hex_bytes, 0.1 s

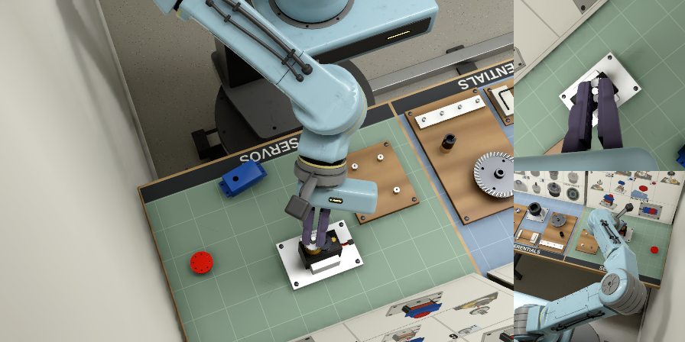R 44 871 300, -11 75 -65, -99 0 17, 7. Camera 965, -3 91 42, 100 4 0

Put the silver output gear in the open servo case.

7F37FA80F80B800809FFF
